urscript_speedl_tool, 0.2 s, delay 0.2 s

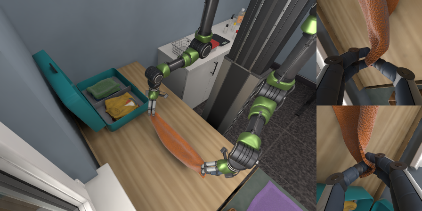R -13 768 577, -8 79 -61, -10 -62 -78, 0, tips 0 -5 144, 12 1 147, -12 2 146. L 239 768 249, -62 78 8, 78 62 -10, 0, tips 0 5 142, 12 -6 144, -12 -5 144. Base. Camera 942, 3 77 64, 100 -3 0

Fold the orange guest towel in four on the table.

speedl(in_tool([0.000, 0.000, 0.000, 0.00, 0.00, 0.00]), a=5) # right
rq_move(255) # right
set_thumb([0.000, 0.000, 0.000]) # right
set_index([0.000, 0.000, 0.000]) # right
set_middle([0.000, 0.000, 0.000]) # right
speedl(in_tool([0.000, 0.000, 0.000, 0.00, 0.00, 0.00]), a=5) # left
rq_move(254) # left
set_thumb([0.000, 0.000, 0.000]) # left
set_index([0.000, 0.000, 0.000]) # left
set_middle([0.000, 0.000, 0.000]) # left
set_base([0.000, 0.000, 0.00])
